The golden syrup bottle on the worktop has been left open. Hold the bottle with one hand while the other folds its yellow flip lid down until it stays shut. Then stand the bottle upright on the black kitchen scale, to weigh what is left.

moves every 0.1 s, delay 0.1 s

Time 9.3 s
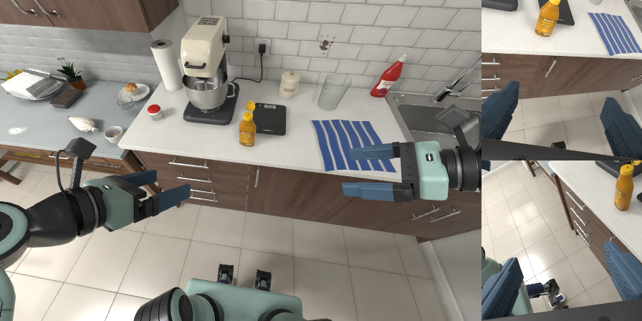C555 R556582301426558534548510587094e575566212 L464587296551561561585476453094e460570193

hold
R500497500e498496501 L500497500
R500489501e495488502 L500489501e504491502
R500479502501500500500e493478503 L500479502e506483504
R500470503e493471504 L500471503501500500500e508477506
R501468503e493468504 L500468503e509476506
R501471501e493468503 L500471501e510477506
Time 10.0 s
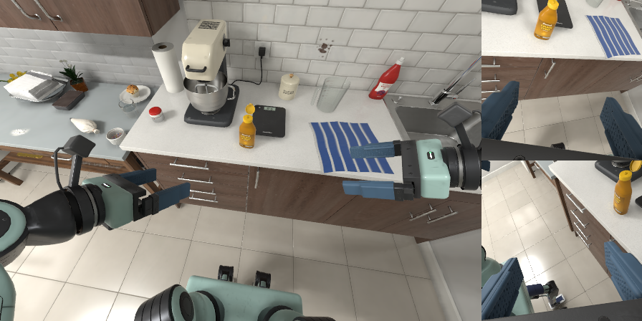C555 R556581301426558535548509587094e573565214 L464586297551560561585476453094e462571195

R500478499e493470501 L500478499e511481506
R499489498499500500500e493479499 L500488498499500500500e510488504
R499497498 L500497498e507494503
hold
R500500496
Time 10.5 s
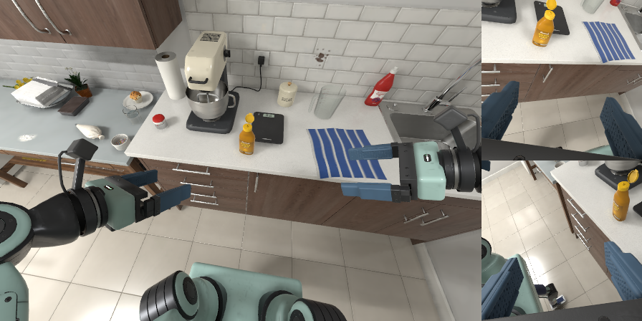C555 R556583301426558534548510587094e570565213 L464589297551560561585476453094e466574195

hold
hold
hold
R497502511500501500460 L504506509500499501500
R494506519500502500460 L509513515501499501500
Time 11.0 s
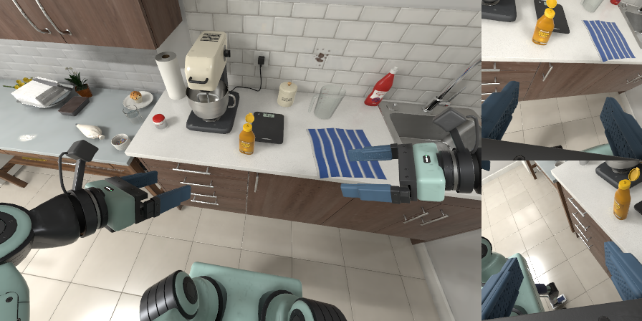C555 R556583301426558534548510587094e570565213 L464589297551560561585476453094e466574196

R489511534501503499460 L516523528502497502500
R485515548501504499460 L521531539503497503500
R482518558502504499461 L525537547504496503500
R481519562502505499500 L526540549504495503500
R480519562502505499500 L527541549504495503500
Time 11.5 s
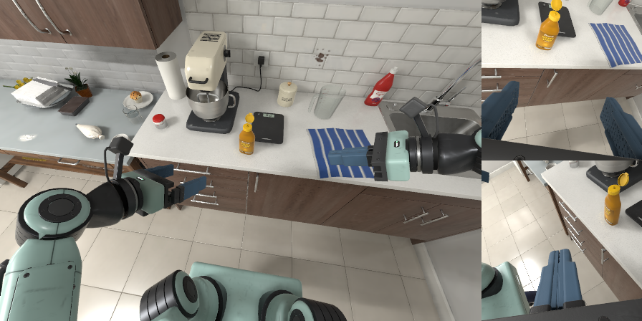C555 R552587315428558537552509585000e572564222 L470598308547560564587480455094e467572200

R480519562502505498500 L526541549504495504500
R480519563502505498500 L527540549504495504500
R480520564502506499500 L527540549505495504500
R480520564502506499500 L527541549505495503500
R481519563502506499500 L527540549505495503500
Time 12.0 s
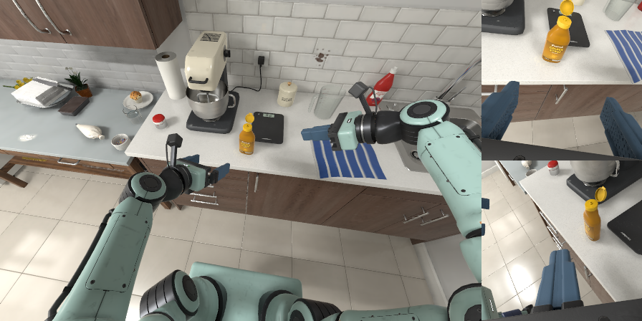C555 R544596341432559543557506582000e574565241 L481615329539559571591487460094e463564214

R481519562502505498500 L526540548504495503500
R481518561502505499500 L525539548504495504500
R481519561502505499500 L527540548504495504500
R481519562502506499500 L528540548504496504500
R481519562502506499500 L529539549504496503500
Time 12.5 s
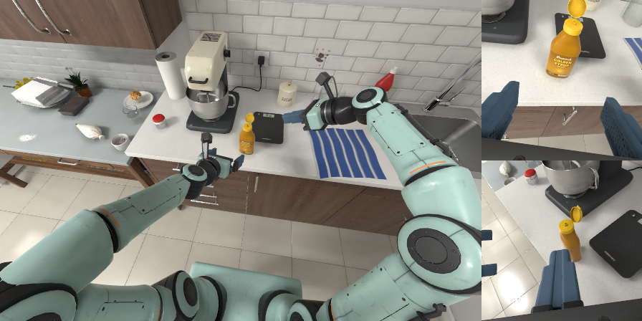C555 R536604366436559549563504578000e572570262 L492632349531557576594494466094e440561248

R482519561502506499500 L528538548504496503500
R484516551502504499500 L524533541504496502500
R487512540502503499500 L518526532504497502500e500534560
R493507524 L511516519
L506507509
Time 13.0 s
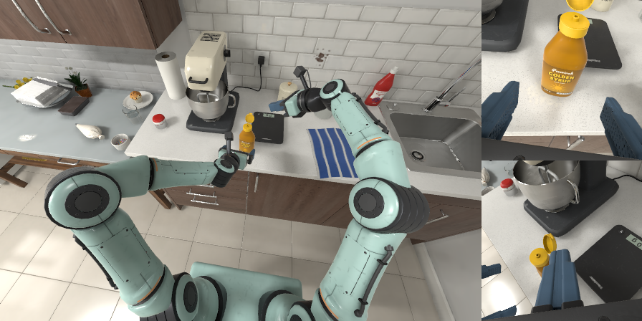C555 R529611389440559554568501574000e566581282 L502646366525554581596499471094e435574284

R499500503501501500500
L501499501500499500500
hold
hold
hold
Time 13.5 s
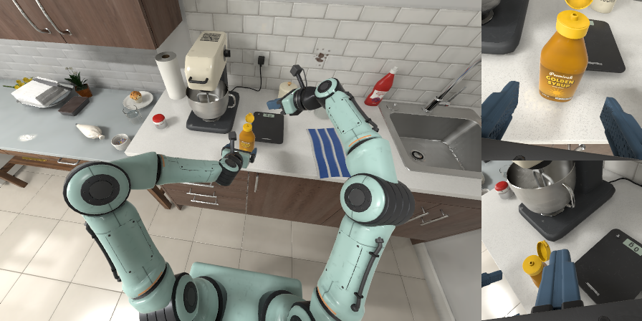C555 R528612392441559556569500573000e564582284 L504648369523553581596500473094e435577289

L502507509500501500500
L505514519
L508523532500502500500
L510528540
L510530542
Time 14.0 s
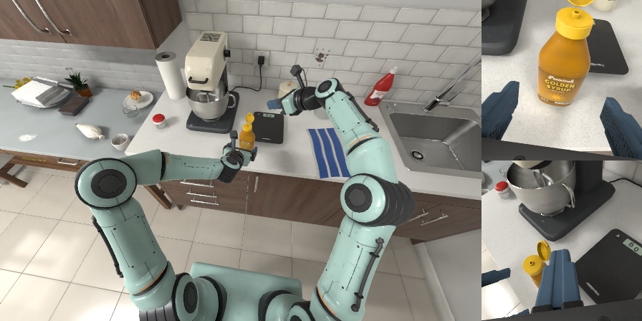C555 R528612392441559556569500573000e564582284 L505652374524553581596500472094e436581295

L510528540500501500500
L508522532
L507516524
L504509513
L502504506
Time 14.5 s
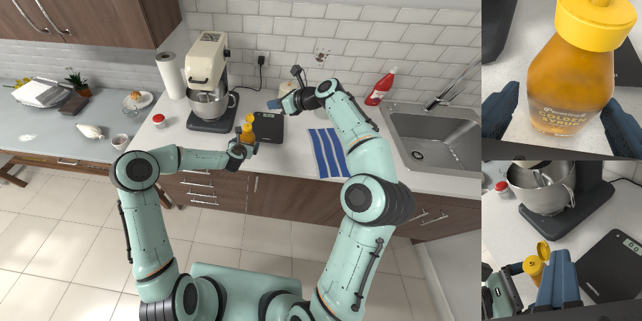C555 R528612392441559556569500573000e564582284 L509662389525554581596500470094e439593307

hold
hold
hold
R495505505 L500500500500500500493
R489511510500501500500
R482518517 L500500500500500500493
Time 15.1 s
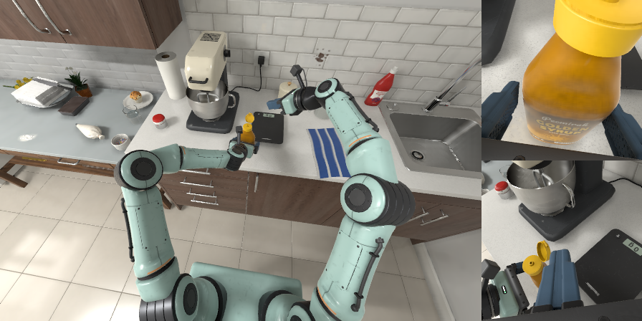C555 R528612392441559556569500573000e564582285 L509663391525553581595500470089e440595308

R478522521
R476524523500501500500 L500500500500500500493
R475525523
R475525523 L500500500500500500493
R475524520500501500500
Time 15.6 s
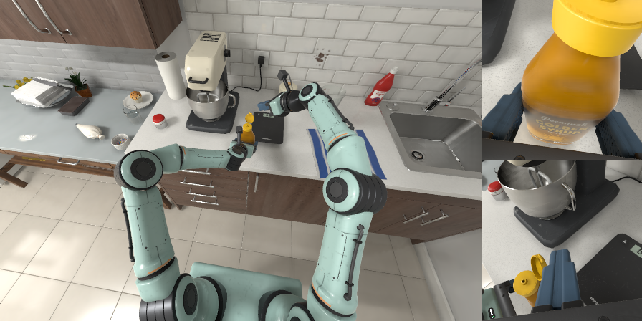C555 R519621400442559556570500572000e559589292 L509663391525553581595500470075e440595308

R477517508 L500500500500500500493
R481509494 L500500500500500500504
R486501481
R489497474
R490497471
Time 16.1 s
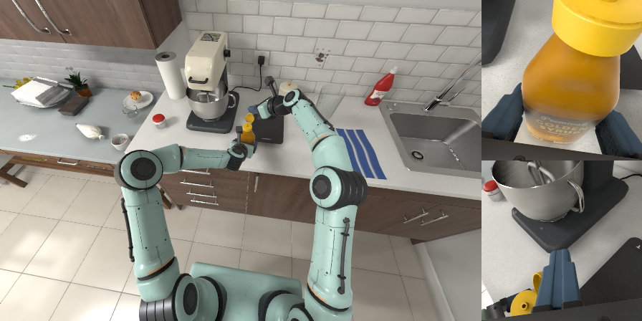C555 R511627402442559557570500571000e555591295 L509663391525553581595500470075e440595308

R490501470
R490509472499500499500
R492509476
R495513483
R498514490
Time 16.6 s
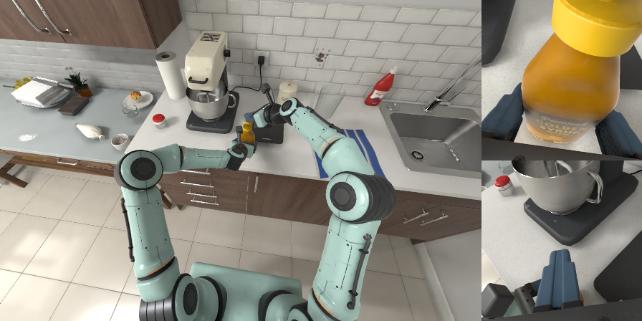C555 R507627391443559557571500571000e558581286 L509663391525553581595500470075e440595308

R500510497
R500504499
R502498498
R505490496
R512480489
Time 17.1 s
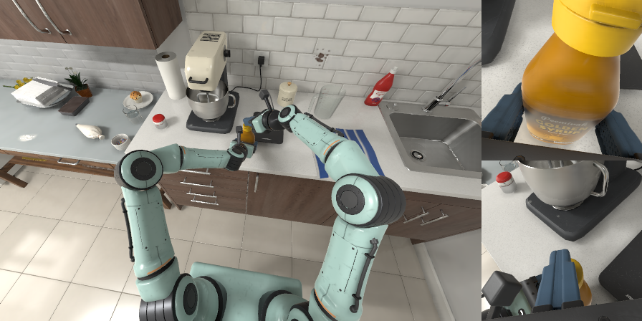C555 R506630389443558558571500571000e559580284 L509663391525553581595500470075e440595308

R518473482
R521476479
R519481481
R512489488
hold
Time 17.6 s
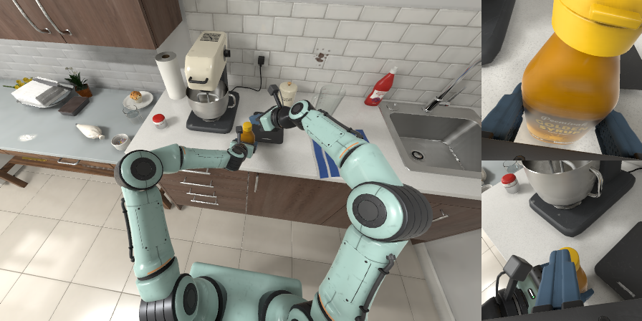C555 R512621382443559557571500571000e562575276 L509663391525553581595500470075e440595308

hold
hold
R507494494 L503489504
R515488485500500500540 L506478507
R529483471500500500540 L509467510
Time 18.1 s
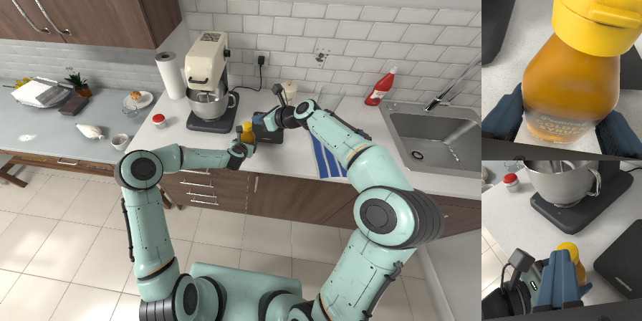C555 R515619380443559557571500571000e563574274 L510662391525554581596500470075e440595308

R539483459500500500540 L509466509
R547486451500500500540 L506474506
R550488448500500500540
R550489447500500500518
R549489449
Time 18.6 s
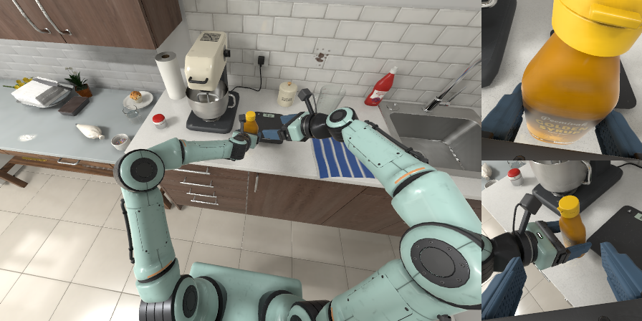C555 R532613363443559558571499570094e571568257 L512652394525554581595500470075e443590305

R542490456
R532492466499499500500
R519496480
hold
R503500497
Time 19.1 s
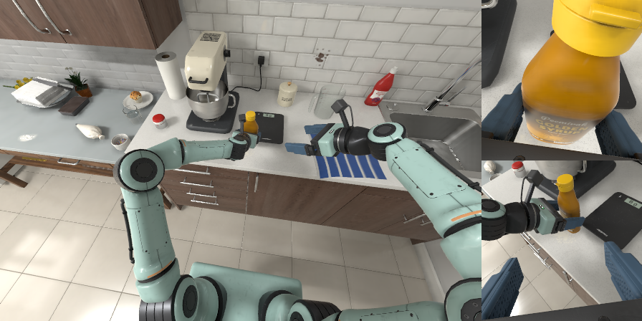C555 R546609348443559557571500571094e574565240 L512652394525553581595500470075e443590305

hold
hold
hold
L506499506501501500500
L513499514501502500500
L524499527500504500500
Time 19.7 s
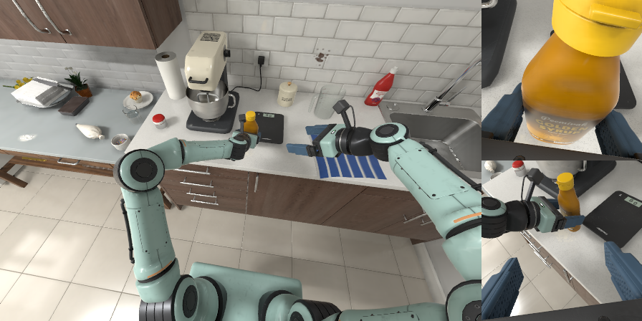C555 R547609347443559557570500571094e574565240 L512652394525553581595500470075e443590306

L532499537500505500500
L538499544500506500500
L541499547501506499500
L540501546501505499500
L537504543501504499500
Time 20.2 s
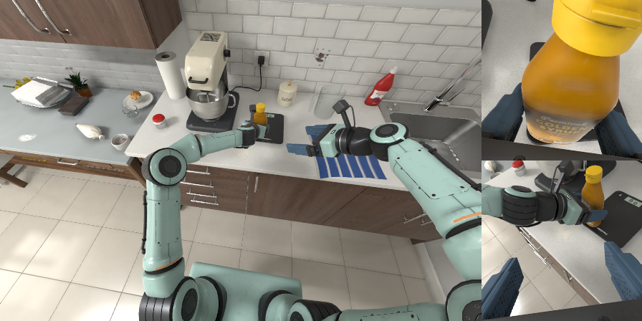C555 R546609347443559557570500571094e574565240 L525652409530554579593500464075e455599314

L530509535501503500500
L523514527
L514515516
L507513507
L502507502
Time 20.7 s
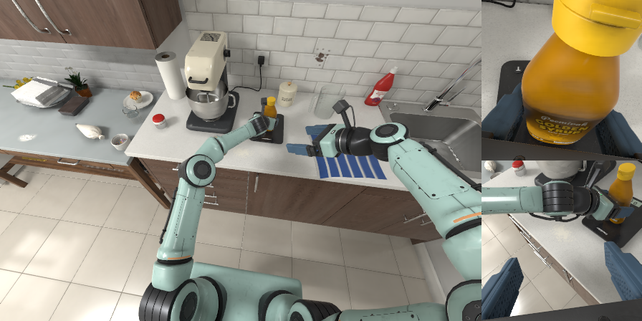C555 R546609347443559557570500571094e574565240 L537657423534554577592500460075e470616320

hold
hold
hold
L500501500500500500520
hold
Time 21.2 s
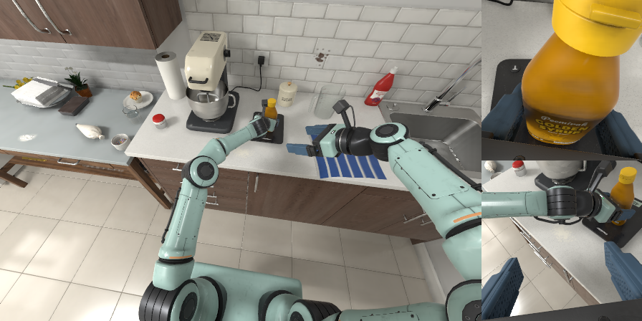C555 R546609347443559557570500571094e574565240 L538659424534553578592500460075e471617320

hold
hold
L498497496
L494492488
L489483476
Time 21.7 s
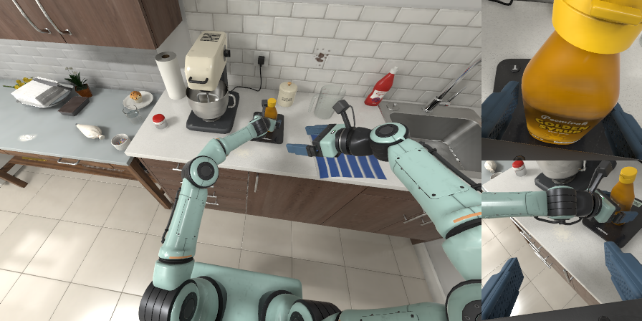C555 R546609347443559557570500571094e574565240 L538659423534553578592500460094e471617320

L484475463
L480469454
L478467450
L479470454
L483475461
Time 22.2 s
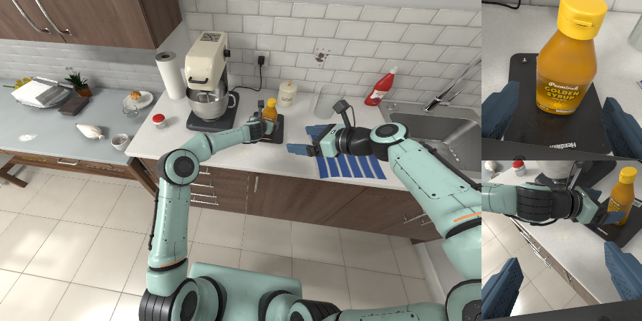C555 R546609347443559557570500571094e574565240 L531649409534552578592500460094e458599314

L489483473
L494490485
L498496494
hold
hold
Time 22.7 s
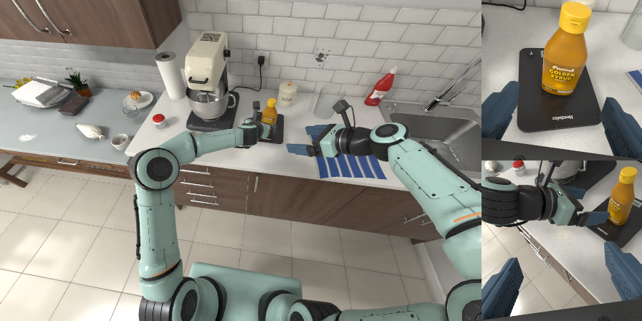C555 R546609347443559557570500571094e574565240 L526642399534553578592500460094e452589307

hold
L500500500
hold
hold
hold
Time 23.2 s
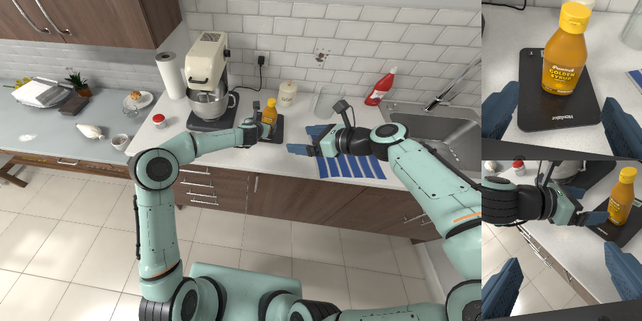C555 R546609347443559557570500571094e574565240 L526642398534553578592500460094e452589307

hold
hold
hold
hold
hold
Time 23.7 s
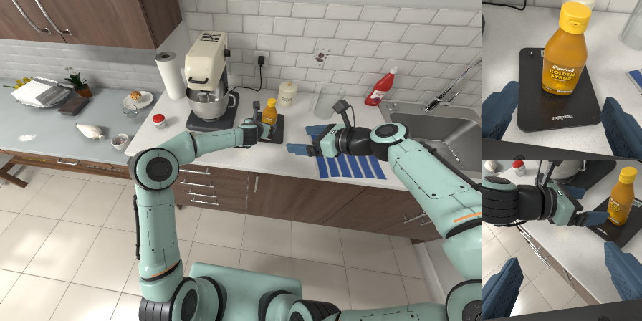C555 R546609347443559557570500571094e574565240 L526642398534553578592500460094e452589306

done
